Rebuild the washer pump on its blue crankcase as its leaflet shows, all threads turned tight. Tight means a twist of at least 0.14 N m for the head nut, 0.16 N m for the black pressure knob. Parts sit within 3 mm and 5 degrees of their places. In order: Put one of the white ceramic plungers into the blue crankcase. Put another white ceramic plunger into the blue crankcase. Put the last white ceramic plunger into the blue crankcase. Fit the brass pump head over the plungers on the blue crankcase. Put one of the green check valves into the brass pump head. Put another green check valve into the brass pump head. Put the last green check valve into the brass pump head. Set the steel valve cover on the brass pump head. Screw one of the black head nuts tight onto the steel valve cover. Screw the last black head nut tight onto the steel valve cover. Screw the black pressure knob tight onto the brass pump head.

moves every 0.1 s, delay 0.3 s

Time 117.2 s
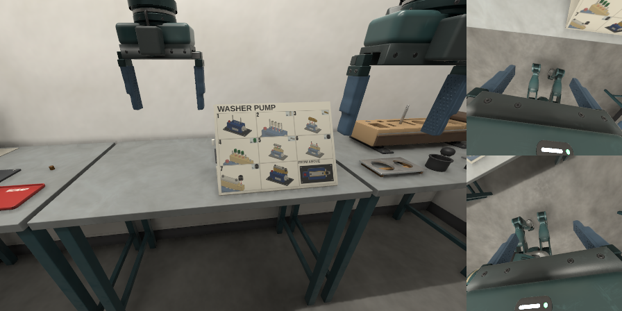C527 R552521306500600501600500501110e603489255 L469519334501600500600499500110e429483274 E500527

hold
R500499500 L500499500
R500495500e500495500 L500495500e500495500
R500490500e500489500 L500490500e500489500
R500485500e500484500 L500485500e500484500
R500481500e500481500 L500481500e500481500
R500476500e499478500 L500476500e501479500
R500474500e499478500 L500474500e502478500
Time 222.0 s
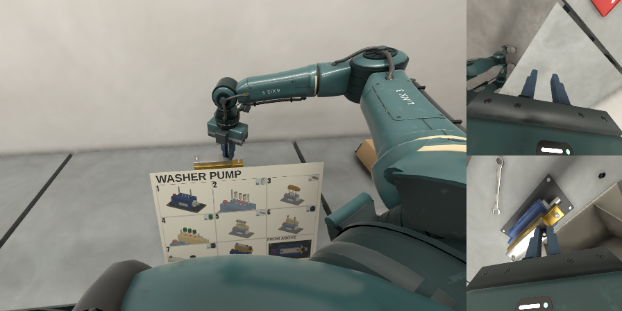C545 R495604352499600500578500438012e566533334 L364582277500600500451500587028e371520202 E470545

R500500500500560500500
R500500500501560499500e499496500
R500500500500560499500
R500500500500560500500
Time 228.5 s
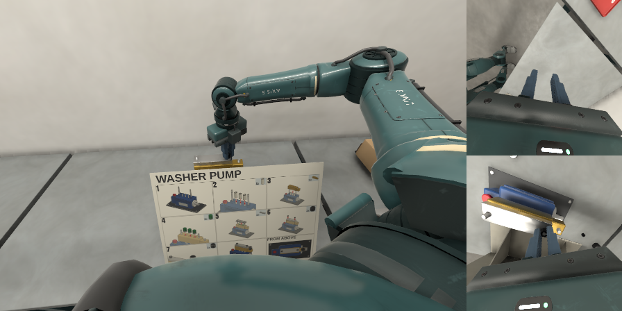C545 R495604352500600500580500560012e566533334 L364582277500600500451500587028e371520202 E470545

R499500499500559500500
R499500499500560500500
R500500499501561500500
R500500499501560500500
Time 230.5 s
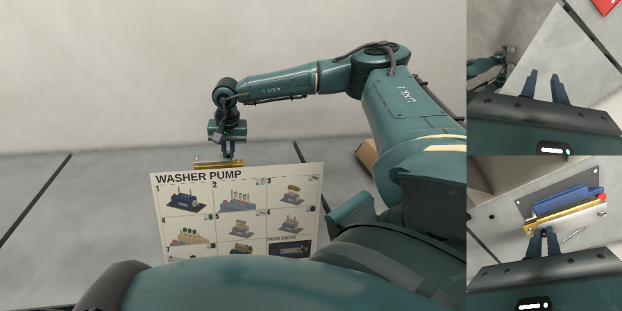C545 R495604352500600500401500514012e566531334 L364582277500600500451500587028e371520202 E470545

R499499499500560499500
R499499499500547499500e498496500
R499499499500524499500
hold
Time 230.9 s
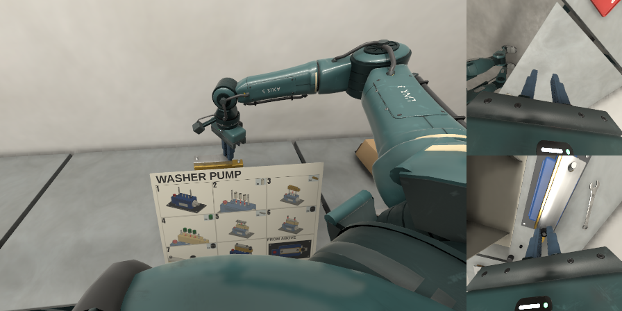C545 R495605352500600500447500585012e566531334 L364582277500600500451500587028e371520202 E470545

R499499499500501500500
hold
hold
R499499499500499500510
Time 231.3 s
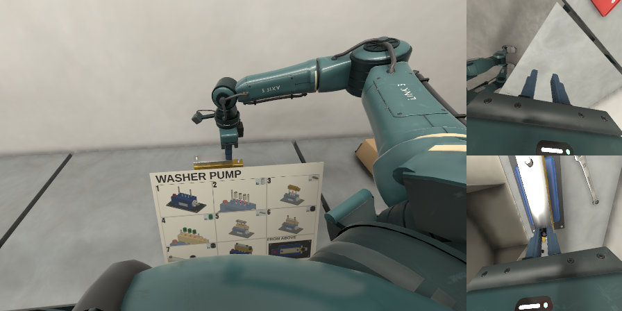C545 R495604352500600500488500599012e565530334 L364582277500600500451500587028e371520202 E470545

R499499499500499500509
hold
hold
R500500501500487500500
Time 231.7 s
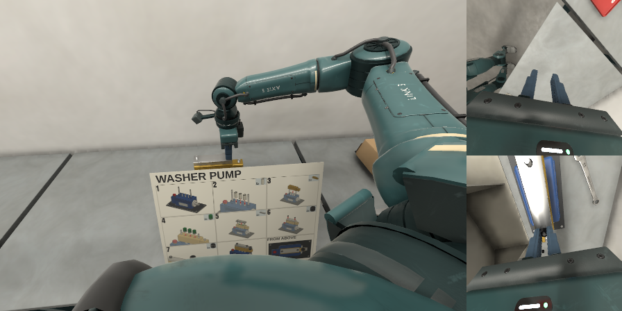C545 R495604352500600500488500599013e565530334 L364582277500600500451500587028e371520202 E470545

R500500501500464500500
R501500500500446500500
R501500500500441500500
R500500500499440500500e500500500
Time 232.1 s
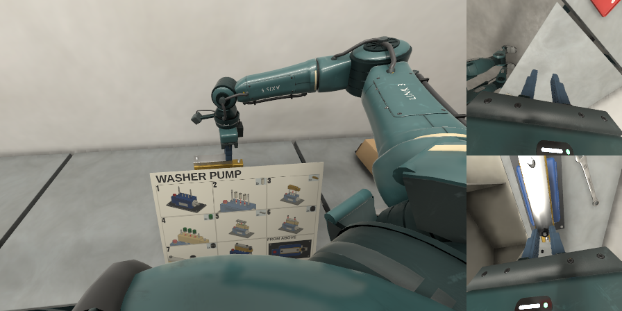C545 R495604352500600500474500597021e565530334 L364582277500600500451500587028e371520202 E470545

R500500500499440500500
R500500500500440500500
R500500500500440500500
R500500500500440500500e500500500
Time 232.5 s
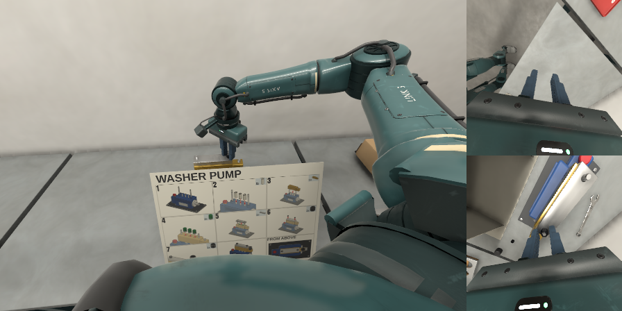C545 R495604352500600500410500544021e566531334 L364582277500600500451500587028e371520202 E470545

R500500500500440500500
R500500500499440500500
R500501500499440500500
R500500500499440501500e500500500
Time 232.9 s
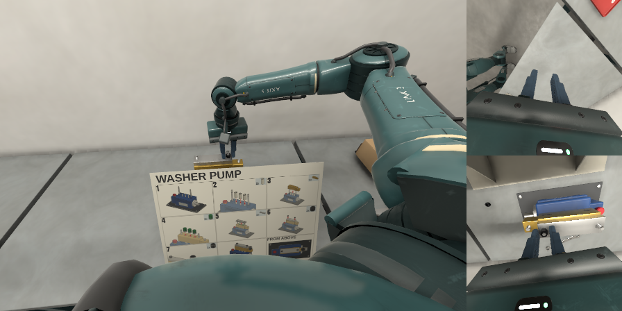C545 R495604352500600500405500470021e566531334 L364582277500600500451500587028e371520202 E470545

R500500500500440501500
R500500500500440500500
R500500500500440500500
R500500500499440500500e500500500
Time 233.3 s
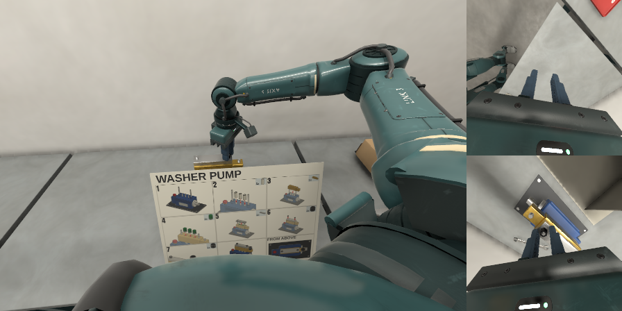C545 R495604352500600500462500408021e566532334 L364582277500600500451500587028e371520202 E470545

R500500500499440500500
R500500500500439500500
R500500500500440500500
R500500500499440500500e500499500
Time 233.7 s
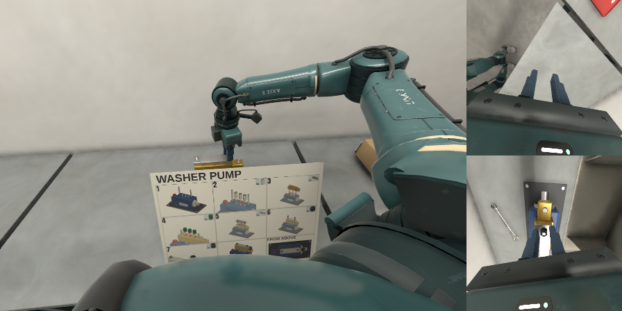C545 R495604352500600500546500411021e566533334 L364582277500600500451500587028e371520202 E470545

R500500500499440500500
R500500500500440500500
R500500500500440500500
R500500500499453500500
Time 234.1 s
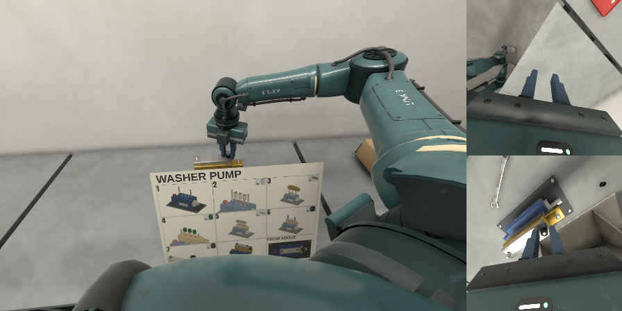C545 R495605352500600500599500489021e566533334 L364582277500600500451500587028e371520202 E470545

R500500500499476500500
R500500500
hold
hold
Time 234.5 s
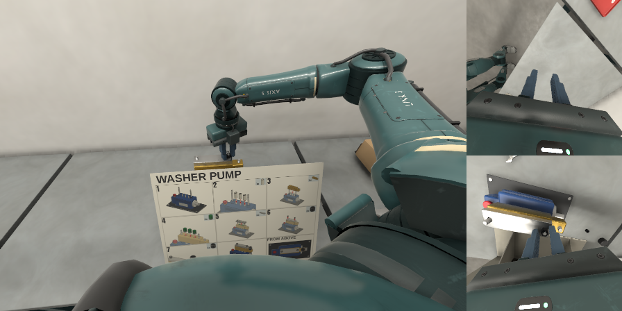C545 R495605352500600500581500559021e566534334 L364582277500600500451500587028e371520202 E470545

hold
hold
R500501500
hold
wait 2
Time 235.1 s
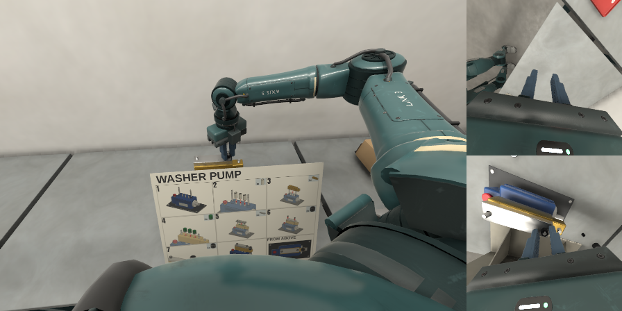C545 R495605352500600500580500560021e566534334 L364582277500600500451500587028e371520202 E470545

R500500500500500500479
hold
hold
hold
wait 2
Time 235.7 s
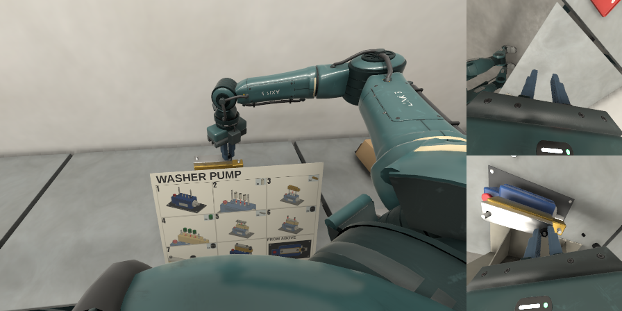C545 R495605352500600500580500560012e566534334 L364582277500600500451500587028e371520202 E470545

R500500500500513500500e499496500
R500500500501536500500
R500500500501553500500
R500500500501559500500
R500500500501560500500e499497500
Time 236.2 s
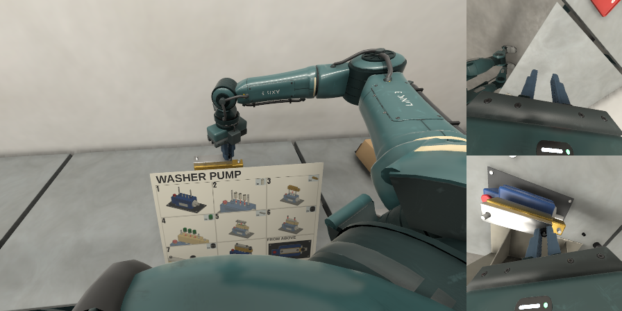C545 R495605352500600500584500555012e566534334 L364582277500600500451500587028e371520202 E470545

R500500500501560500500
R500500500501559499500
R500500500501560499500
R500500500501560499500
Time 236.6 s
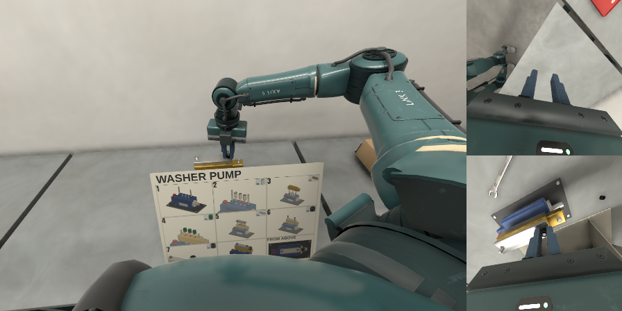C545 R495605352500600499597500477012e566533334 L364582277500600500451500587028e371520202 E470545

R500500500501560499500e499497500
R500500500501560499500
R500499499500560499500
R500499499500560500500
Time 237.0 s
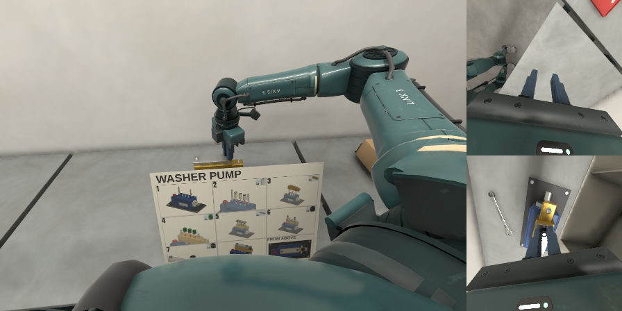C545 R495605352499600500545500411012e566533334 L364582277500600500451500587028e371520202 E470545

R500499499501560500500e499496500
R500499499501560499500
R500499499500560499500
R500499499500560500500
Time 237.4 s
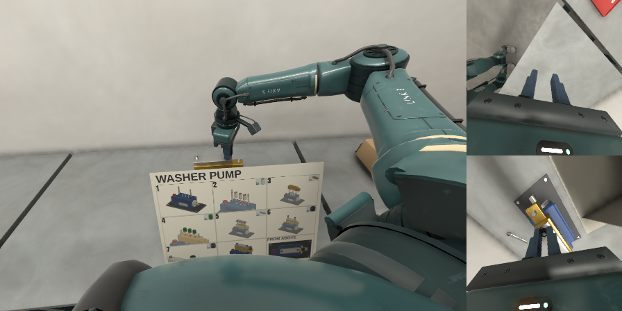C545 R495604352500600500461500408012e566533334 L364582277500600500451500587028e371520202 E470545

R500499499500560500500e499497500
R500499499500560499500
R500499499500560499500
R500499499500547499500
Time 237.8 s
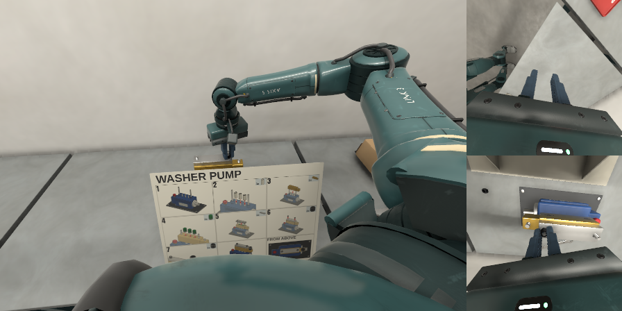C545 R495605352500600500404500471012e566532334 L364582277500600500451500587028e371520202 E470545

R500499499500525500500
hold
hold
hold
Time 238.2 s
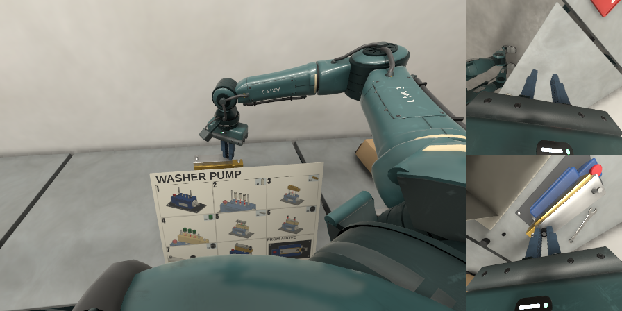C545 R495605352500600500412500547012e566532334 L364582277500600500451500587028e371520202 E470545

R500499499500501500519
hold
hold
hold
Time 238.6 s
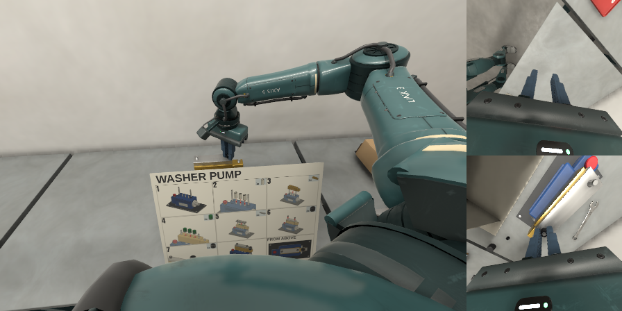C545 R495605352500600500415500553012e566532334 L364582277500600500451500587028e371520202 E470545

hold
hold
R500496500
R500490500
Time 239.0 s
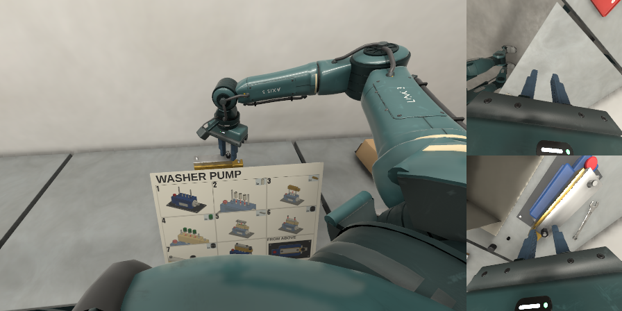C545 R495605352500600500416500554031e566532334 L364582277500600500451500587028e371520202 E470545

R503480500500499500500
R509469499500497500500e511485495
R523476496499492500500
R542500493497486501500
R553524492496481501500
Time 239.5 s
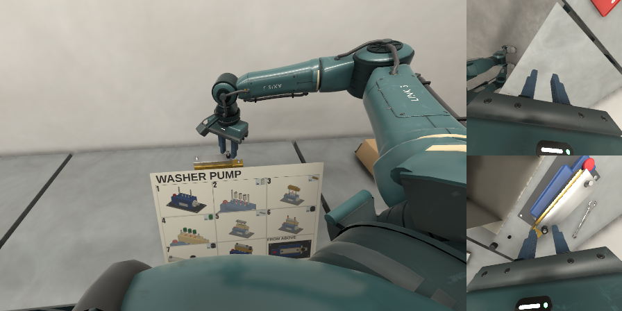C545 R496599352500600500415500553031e569528333 L364582277500600500451500587028e371520202 E470545

R554536492496478501500
R552540491495478501500
R551541491495478501500
R551542491496478500500
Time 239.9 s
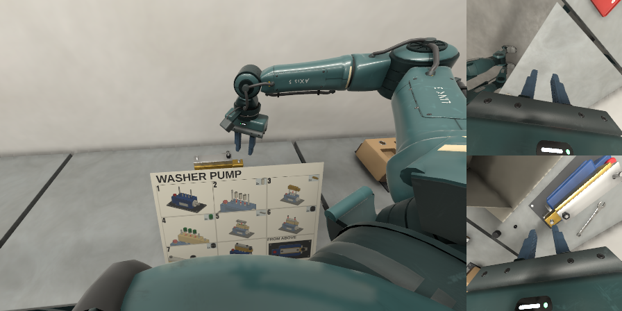C545 R511599349499600497407500537031e582530328 L364582277500600500451500587028e371520202 E470545

R549543492496478500500
R541544493496481500500
R529543495497485500500
R517536497499490500500e497505503
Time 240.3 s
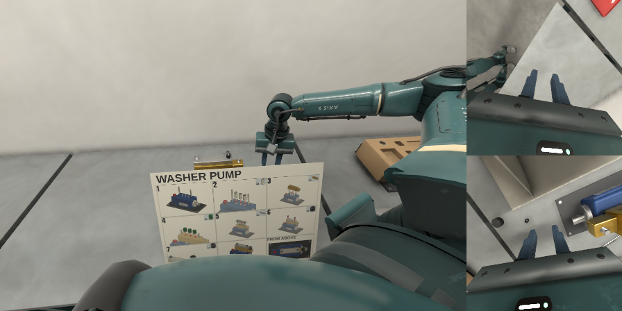C545 R535618345500599490400500501031e598539317 L364582277500600500451500587028e371520202 E470545

R507525499500495500500
R501514501
hold
hold
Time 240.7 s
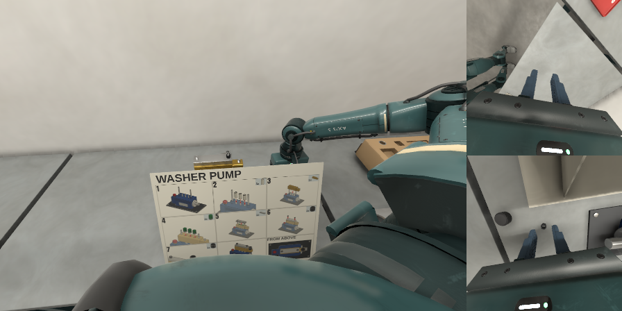C545 R546635343502599486402500482031e599541317 L364582277500600500451500587028e371520202 E470545

R500500500
hold
R500502501
R500506501
R500511502500499500500
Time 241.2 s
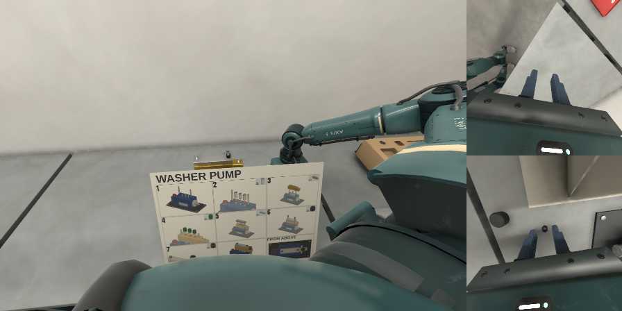C545 R546637344502599487402500482031e598542317 L364582277500600500451500587028e371520202 E470545

R500515502
R500516502
R500513501
R500508500
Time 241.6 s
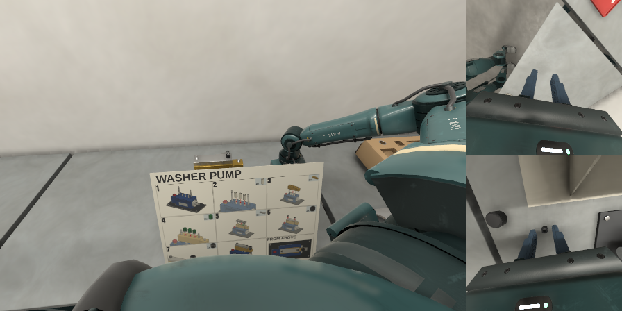C545 R546641344502599487402500481031e596543319 L364582277500600500451500587028e371520202 E470545

hold
hold
hold
R500500500500500500469
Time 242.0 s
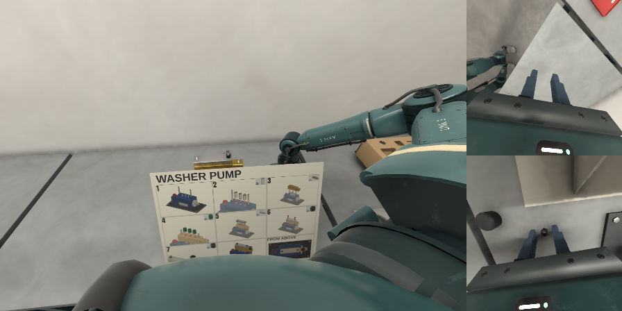C545 R546645345502599487402500481031e594544320 L364582277500600500451500587028e371520202 E470545

hold
hold
hold
hold
hold
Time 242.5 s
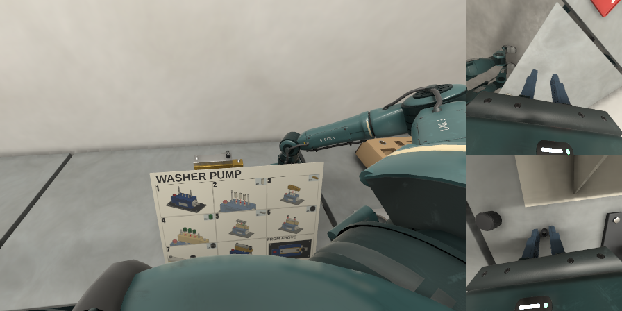C545 R546645345502599487402500481016e594544320 L364582277500600500451500587028e371520202 E470545

R500496500
R500489500
R499477500500499500500
R499462500
R496451500499490500500
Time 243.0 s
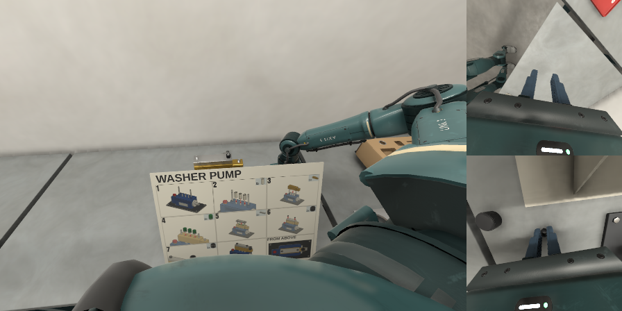C545 R546645344502599487402500481012e595544320 L364582277500600500451500587028e371520202 E470545

R491447500499475500500
R484451502499461500500e497488504
R478459502500453500500e488487511 Le500499500
R472468503500449500500
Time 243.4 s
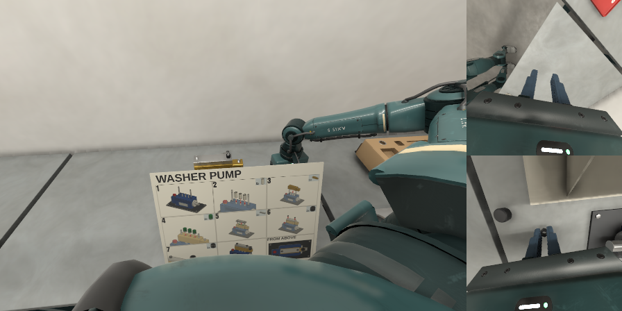C545 R545630344503599487403500475012e600540316 L364582277500600500451500587028e371520202 E470545

R467474503500448500500
R463479504499449500500
R460483504499449500500e469488520
R459485504500449500500
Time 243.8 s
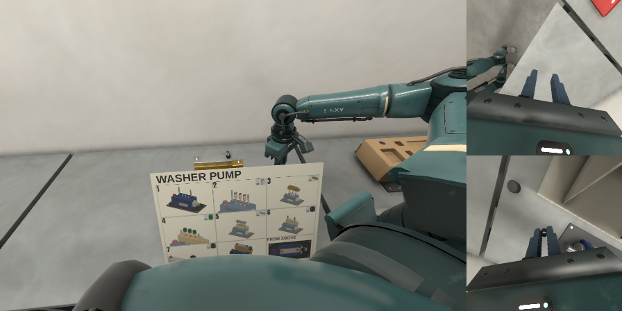C545 R535611345511599493445500417012e593535321 L364582277500600500451500587028e371520202 E470545

R458485504500449500500
R458485504500449501500
R458486504499449501500
R458486503499448500500e472489509
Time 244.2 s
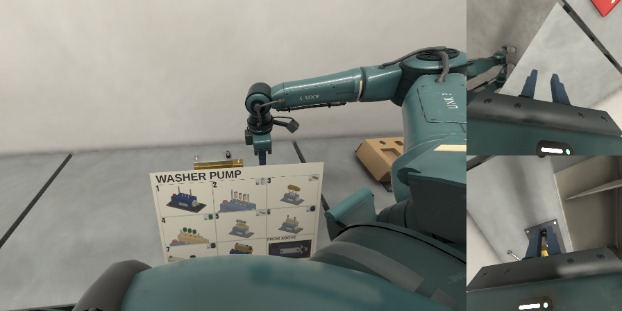C545 R520604347514599501507500400012e583531327 L364582277500600500451500587028e371520202 E470545

R458486503500448500500
R458485503500449501500
R457485503500449501500
R457487503500449500500
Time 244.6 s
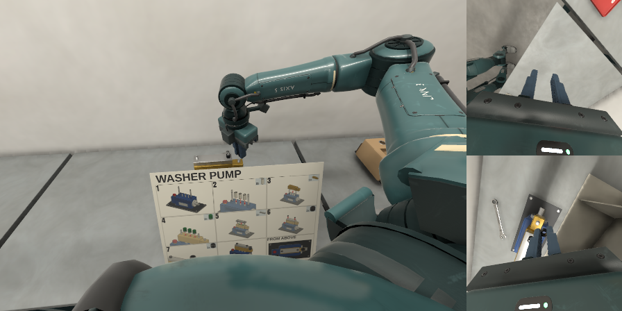C545 R503598348509599510573500432012e570528332 L364582277500600500451500587028e371520202 E470545

R457488502500449500500e471496504
R460494501500454500500e473498503
R464502501500463500500e473504503
R474510501500475500500e480507502
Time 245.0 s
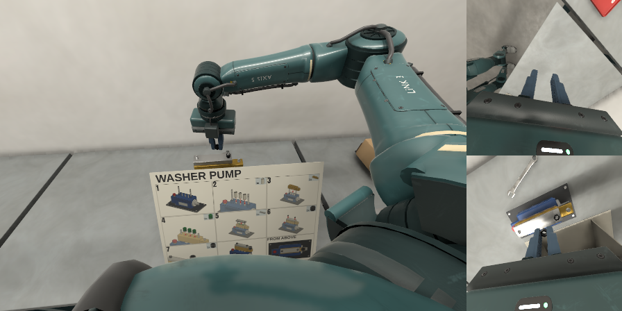C545 R484592350500599514600500500012e558525335 L364581277500600500451500587028e371520202 E470545

R487513500500486501500
R498512500500493501500
R501505500
hold
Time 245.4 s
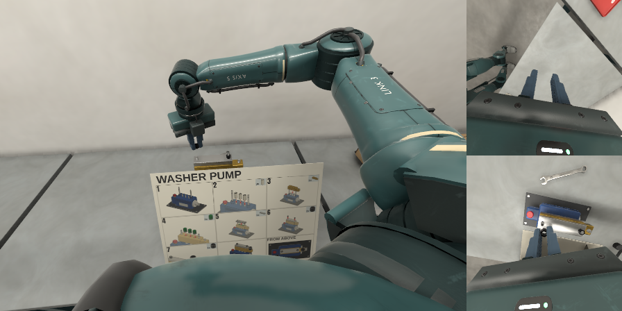C545 R469593350493599512584500554012e547528336 L364582277500600500451500587028e371520202 E470545

hold
R500500500
R500503500
R500509500
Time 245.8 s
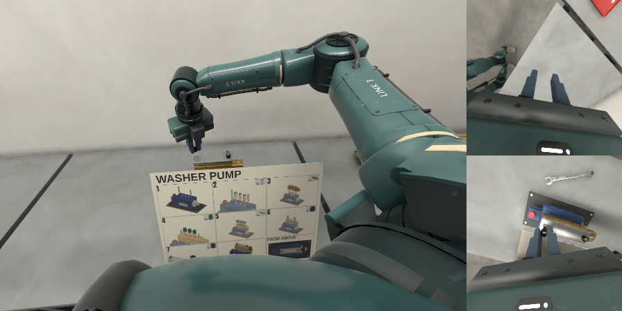C545 R469595350491599511582501557012e547528336 L364582277500600500451500587028e371520202 E470545

R500513499
R500513499
R500513500
R500513500
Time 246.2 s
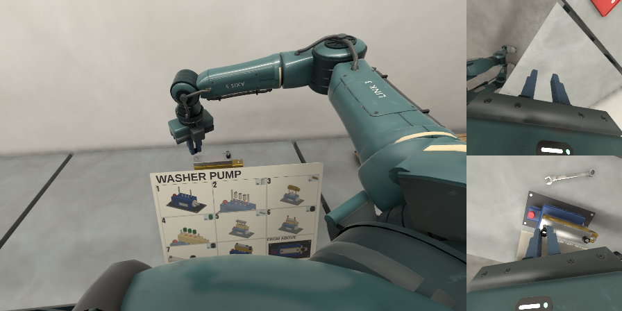C545 R469598350492599511582500557012e547529337 L364582277500600500451500587028e371520202 E470545

R500511500
hold
hold
hold
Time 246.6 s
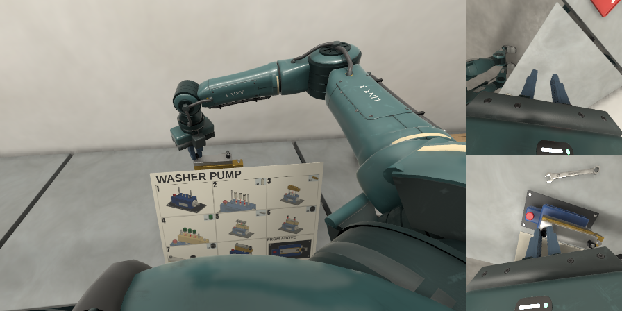C545 R469603350492599512582500557012e546532337 L364582277500600500451500587028e371520202 E470545

R500501500500500500510
R500501500500500500509
hold
hold
R500501500496500498500
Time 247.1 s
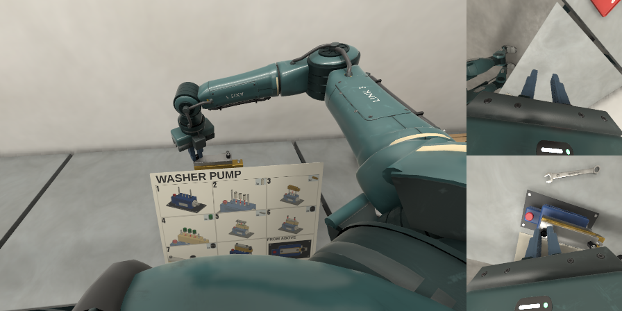C545 R469604350492599512582500557021e546532337 L364582277500600500451500587028e371520202 E470545

R500503500490500493500
R500503499489500492500
hold
hold
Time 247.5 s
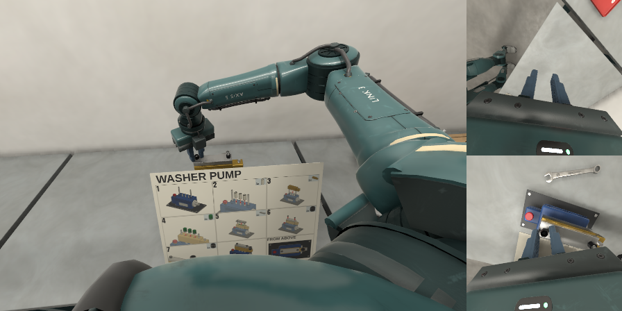C545 R469604350494600508582501557021e544533337 L364582277500600500451500587028e371520202 E470545

R500499500500500500500
hold
hold
R500500500500500500479
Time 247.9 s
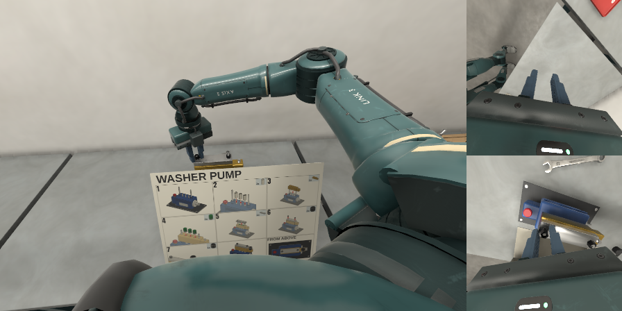C545 R469605350500600500582500557021e541534337 L364582277500600500451500587028e371520202 E470545

hold
hold
hold
hold
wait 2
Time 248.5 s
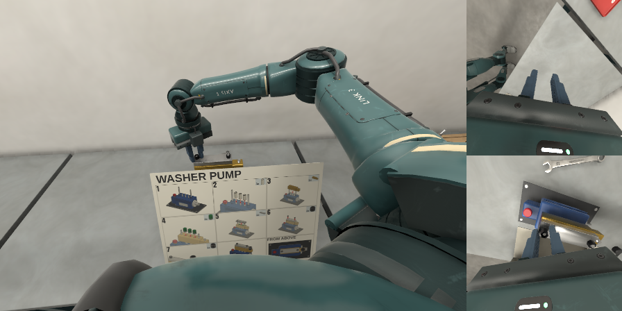C545 R469605350500600500582500557021e541534337 L364582277500600500451500587028e371520202 E470545

hold
R500500500500512500500
R500500500500535500500
R500500500500552500500e498497500
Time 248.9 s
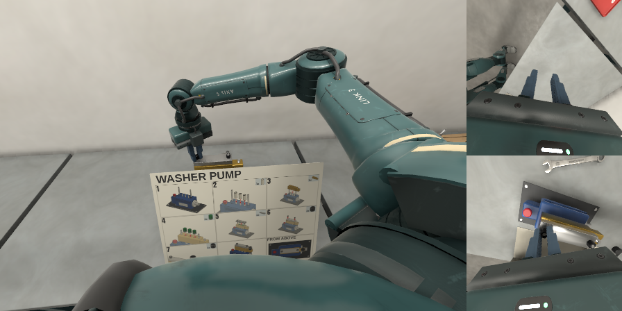C545 R469605350500600500582500557012e541534337 L364582277500600500451500587028e371520202 E470545

R500500500501558500500
R500500500501559500500
R500500500501559500500
R500500500501559499500e499494499
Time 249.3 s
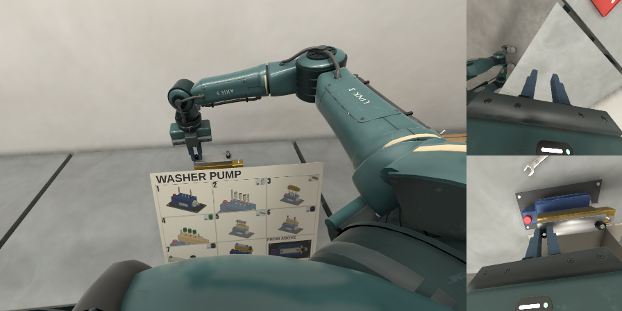C545 R469605350500600500600500496012e541533337 L364582277500600500451500587028e371520202 E470545

R500500500500559499500
R500500500501559499500
R500500500501559499500
R500500500500559499500
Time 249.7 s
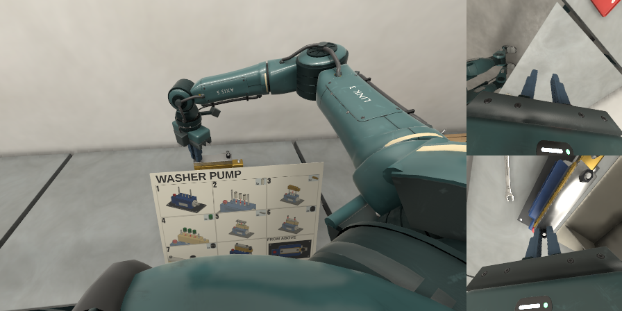C545 R469604350499600500570500429012e541532337 L364582277500600500451500587028e371520202 E470545

R500500500500559500500e499493499
R500500500500559499500
R500500500500558499500
R500499500501558500500
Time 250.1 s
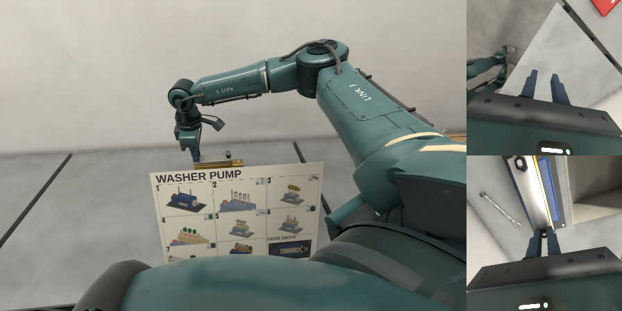C545 R469604350499600500492500400012e541531337 L364582277500600500451500587028e371520202 E470545

R500499500501559500500
R500499500500559500500
R500499500501559499500
R500499500501559499500e495493499
